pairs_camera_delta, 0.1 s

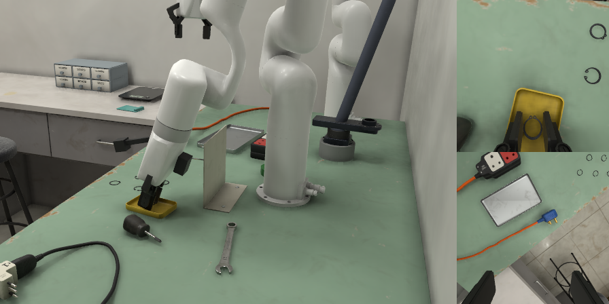R -108 -357 1427, -4 97 24, -82 10 -56, 89. L -166 92 1006, -34 86 39, 25 -32 91, 26. Camera 468, 3 -94 -34

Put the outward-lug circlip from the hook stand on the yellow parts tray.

L: position x=+0 y=+0 z=+0 grip=+13
